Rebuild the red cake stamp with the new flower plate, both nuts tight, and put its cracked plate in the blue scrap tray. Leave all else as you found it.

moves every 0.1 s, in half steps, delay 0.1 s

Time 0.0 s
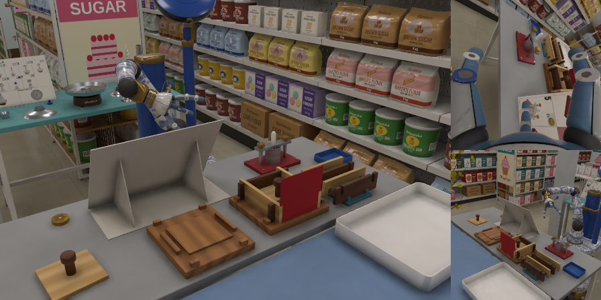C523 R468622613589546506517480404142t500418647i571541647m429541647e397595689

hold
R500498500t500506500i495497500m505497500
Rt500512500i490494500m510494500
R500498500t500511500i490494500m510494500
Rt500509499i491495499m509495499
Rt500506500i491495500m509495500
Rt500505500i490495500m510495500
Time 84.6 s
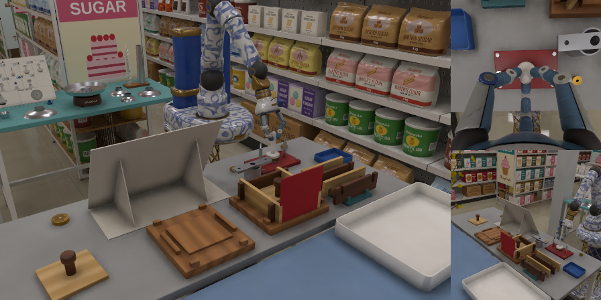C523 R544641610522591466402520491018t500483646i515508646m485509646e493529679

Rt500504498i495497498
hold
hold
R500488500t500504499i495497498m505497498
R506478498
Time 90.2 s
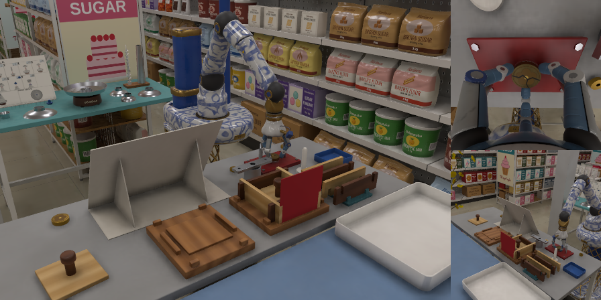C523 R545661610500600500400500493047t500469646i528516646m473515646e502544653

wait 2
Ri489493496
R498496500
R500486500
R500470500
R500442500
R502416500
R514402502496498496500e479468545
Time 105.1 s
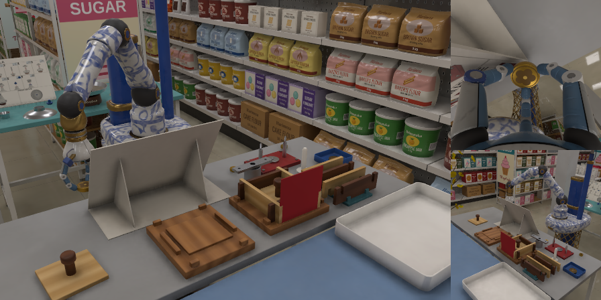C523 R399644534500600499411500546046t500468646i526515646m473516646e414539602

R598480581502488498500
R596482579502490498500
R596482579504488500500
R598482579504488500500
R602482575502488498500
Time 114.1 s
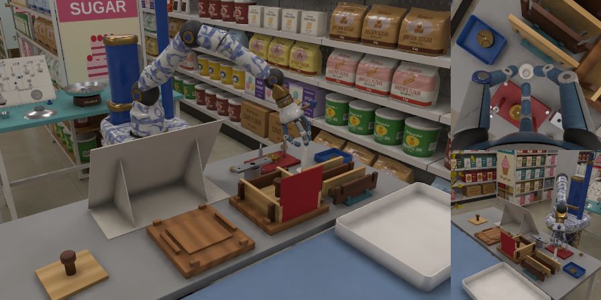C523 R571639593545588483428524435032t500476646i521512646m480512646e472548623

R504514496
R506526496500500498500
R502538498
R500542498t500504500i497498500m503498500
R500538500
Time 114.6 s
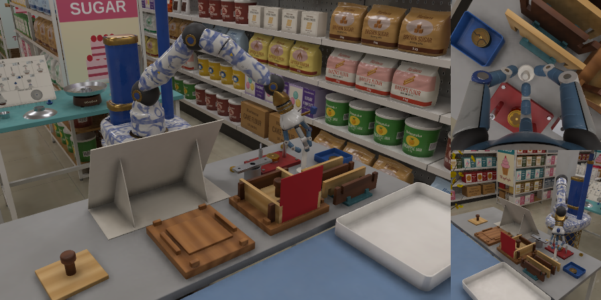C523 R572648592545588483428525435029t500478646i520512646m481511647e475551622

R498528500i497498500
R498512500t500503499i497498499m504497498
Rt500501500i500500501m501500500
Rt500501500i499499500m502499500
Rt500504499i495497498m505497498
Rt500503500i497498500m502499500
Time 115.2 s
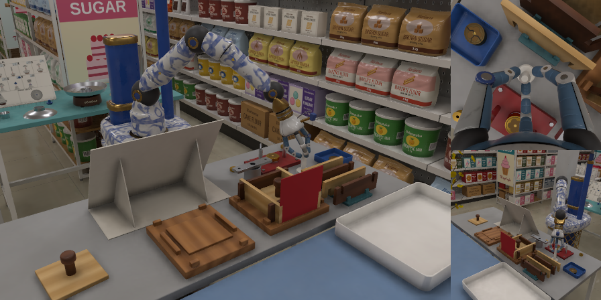C523 R571651592545587483429525435023t500481646i517510646m484510646e476553621

Rt500504501i497498501m503498501
Rt500499501i501501501m498501501
Rt500502498i496498497m503498498
Rt500505497i493496496m506496496
Rt500504498i495497498m505497498
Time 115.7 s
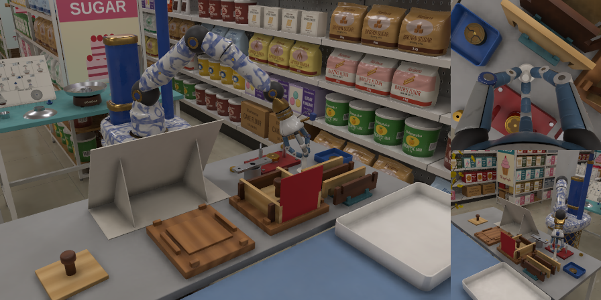C523 R571651592545588483429525435016t500484646i514508645m486508645e476553621

hold
hold
R498484500t500504499
R494470504
R471456519500498502500e466464507
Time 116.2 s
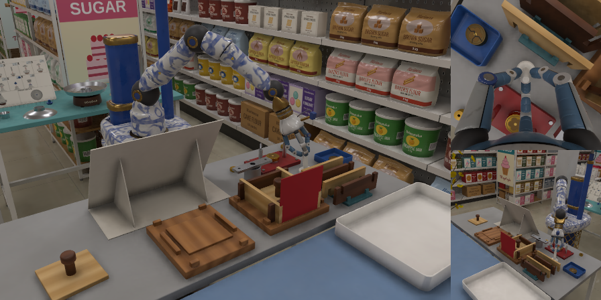C523 R570647593545588483429524434015t500484646i514508646m487507645e475551622

R445448537500496504500e446446517
R423448550500496504500t500504498i495496497m505497498
R412454558502494504500t500505497i494495496m506497497
R410464556502494506500t500506497i493494496m506496497
R421480548502496506500i493495496
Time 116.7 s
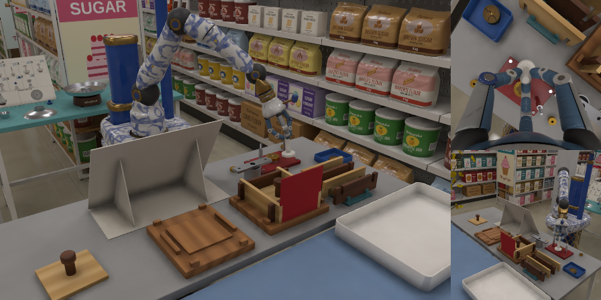C523 R549635606544589485431523431014t500484646i513508645m488507645e457535630

R451502533
R480520515
R496518504t500504498i495496497m505498497
Rt500503499i496496498m503499498
R498500500
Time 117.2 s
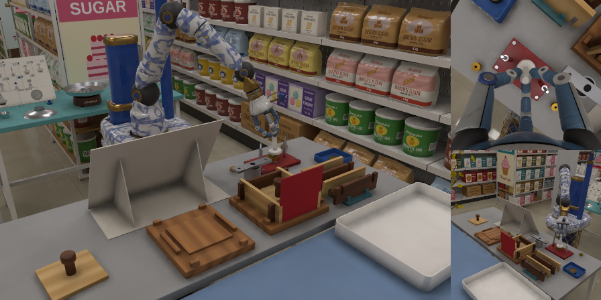C523 R544637609543589486431522431014t500484646i513508645m488507645e453533632

hold
Ri496497498
hold
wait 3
R500502500502500504500
R502506502504498508500
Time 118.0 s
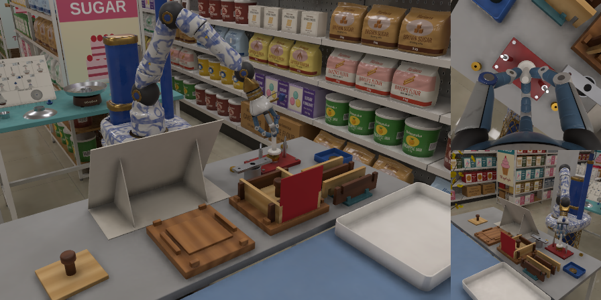C523 R544638609541590487431522431015t500484646i514508646m488507645e454533632

R502510502506498510500
R500512500506500508500
R500512500504500506500
R500510500i497497498m502498499
Rt500501500i499499500m501499500
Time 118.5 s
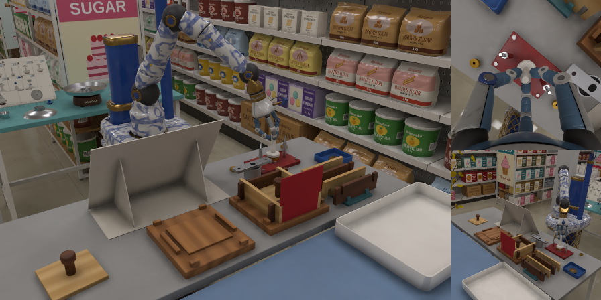C523 R544641610535593490430520432015t500484646i514508646m488507645e457536629

Rt500499500i501500500m499500500
R500498500t500499500i501501500m499501500
Rt500498500i502501500m498501500
Rt500498500i502501500m498502500
Rt500495500i504502500m496503500
Rt500495500i504502500m495503501
R500492500m495502501
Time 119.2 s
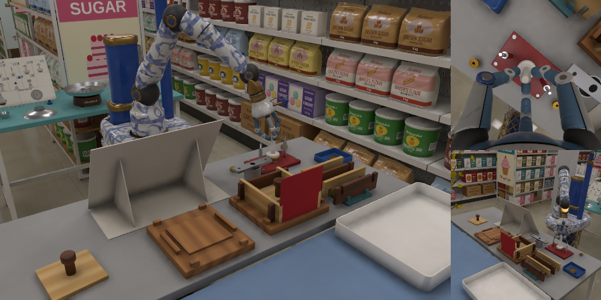C523 R544641610536593490430520432024t500479646i518510646m484510645e457536629

R500480500i502502501
R496462494500504500500t500495500i505503501m494503501
R490442484500508500500t500490500i510506500m490506500
R479444461502520498500t500485500i514508500m486508500
R462468431506536498500t500483500i515509500m485509500
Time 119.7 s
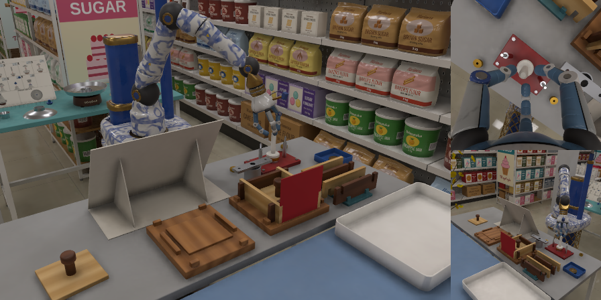C523 R543631607536593489427520435044t500469647i526515647m474515646e451532632

R450496411512546502500t500484500i515508500m486509500
R450516405516548512500t500490500m490506500
R452530409521546525500
R458542415527542535500e546546433
R466550427525536535500e552556429
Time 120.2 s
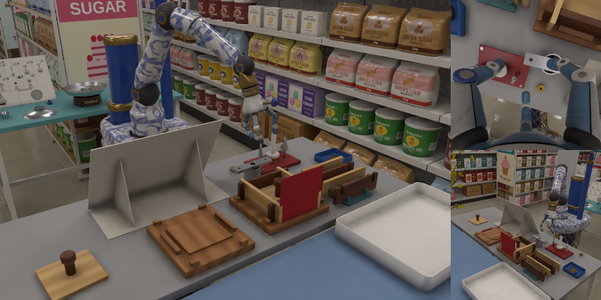C523 R530634584519598491405516474081t500451647i542524647m458524646e455537621

R473556445517528528500
R483552468510516518500
R492538488502506508500
R498524498
R500510500
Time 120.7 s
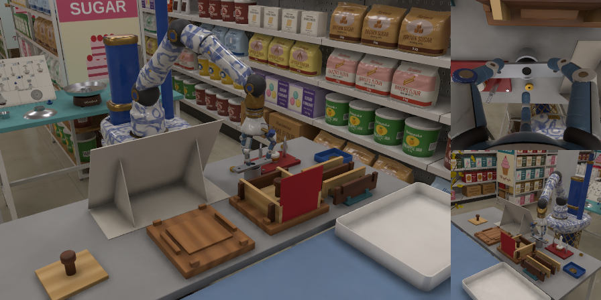C523 R524647574500600500400500492082t500451647i543524646m458525646e463547613

R500502500500500500500
hold
hold
R500508500500496498500
R500518498500492498500
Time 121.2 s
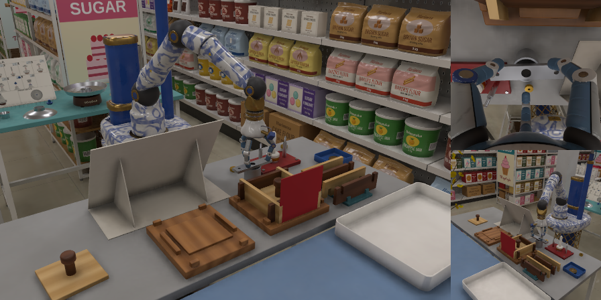C523 R524647574500600500400500492082t500451647i543524646m458525646e463547612

R498528498500492500500
R500534500t500503500i497499500m502498500
R500532500t500505500i495498500m504497500
R500524500t500505500
R500512500t500505500i496498500m504498500
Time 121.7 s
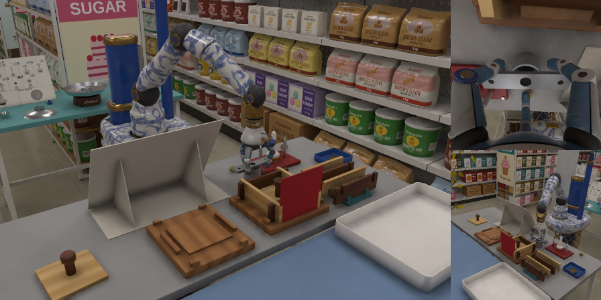C523 R524655573500600500401500488075t500455647i540523647m460523646e466550610

Rt500505500i496497500m504498500
Rt500504500i496497500m504498500
Rt500502500i498499500m502499500
R500500500t500504499i495497499m506497499
Rt500507498i490495498m510494498
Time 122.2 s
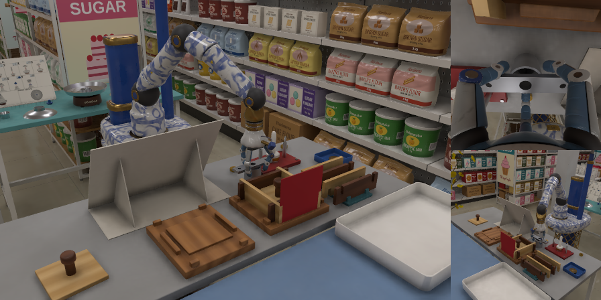C523 R524656573500600500401500488065t500460647i535520647m464521646e466550610

Rt500508498i489494497m512493497
Rt500510498i489494497m513492497
Rt500509499m514492497
Ri491497498
Rt500508498m514491496
hold
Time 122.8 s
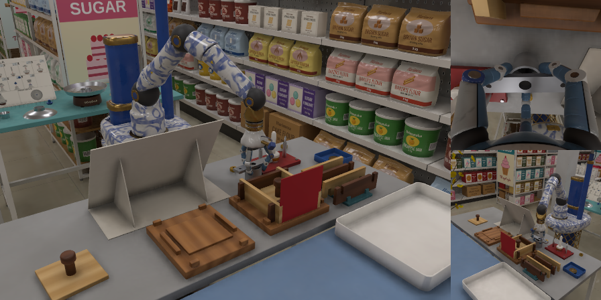C523 R524656573500600500401500488055t500466646i529516645m467519646e466550610

R500496500i490497498
R500484502
R502468504498500498500
R508446516494502490500
R515426532490502482500
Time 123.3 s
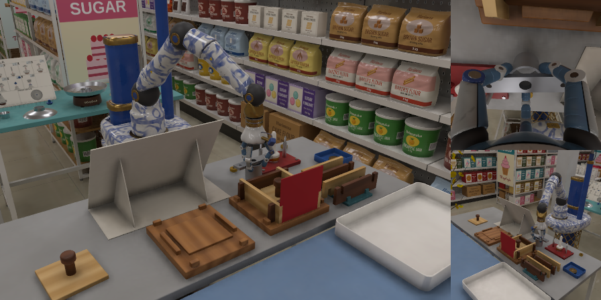C523 R526647576505600497401505489055t500466646i529516646m467519646e463546613

R525414549487502474500
R532412561485504470500i490498498m513491496
R538412567487504474500
R542414571494504486500
R548422573506504506500
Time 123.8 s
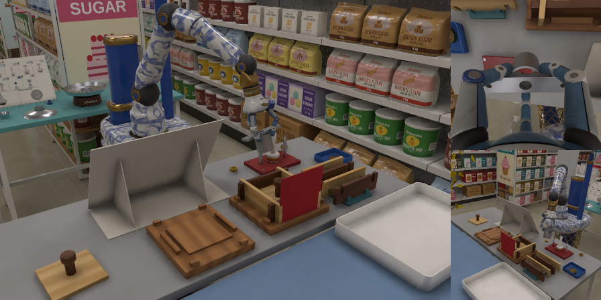C523 R535626591525596487404524490055t500466646i529517646m466519646e451533630

R550436573513502522500
R548454565517502530500
R539476553517502530500e571544482
R525504533513502522500
R514526518508500514500
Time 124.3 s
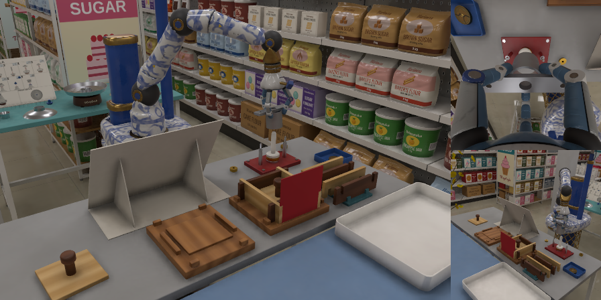C523 R545617607502600499400502495055t500466646i529517646m466519646e466541629

R506538510504500506500
R502540504
R500540500
R500540500
R500540500
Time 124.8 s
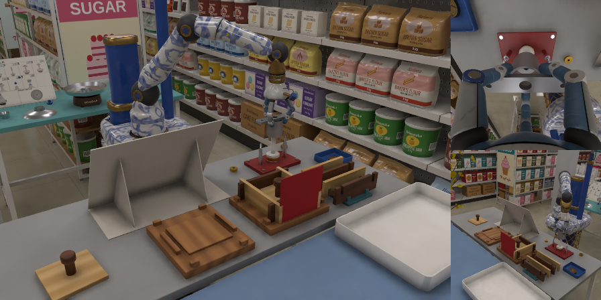C523 R546629608500600500400500494055t500466646i529517646m466519646e470544628

R500538498i491499498m514492496
R500532498
R498528500
R498516500
hold
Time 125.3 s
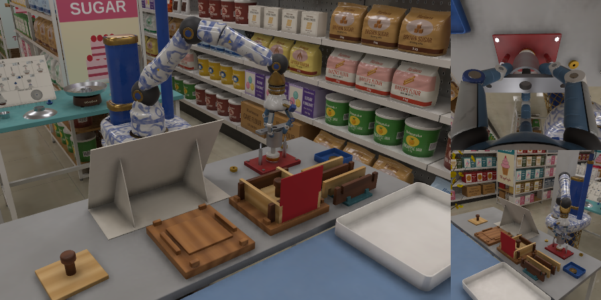C523 R546636608500600500400500494055t500466646i528517646m466520646e472546627

hold
Rt499506499
hold
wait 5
R498502502502500500500
R498504502504500502500
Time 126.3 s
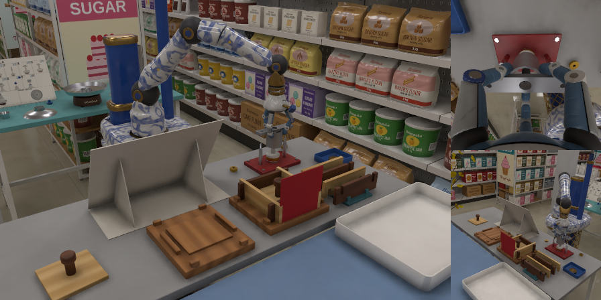C523 R546636608500600500400500494055t500466646i528517646m466520646e471546627

R498508500
R498508500502500500500
R498508502502500500500
R498510500
R500512500
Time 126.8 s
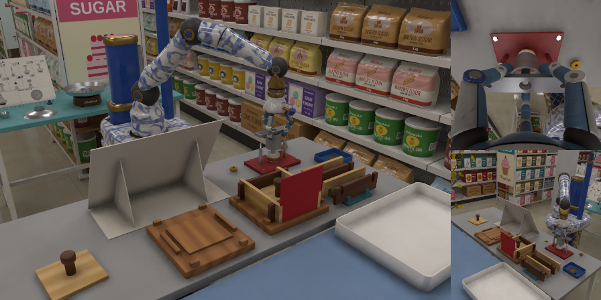C523 R546638608499600503400500494055t500466646i528517646m466520646e472547626

R500510500
R498508500
R498510500
R500510500
R500508500
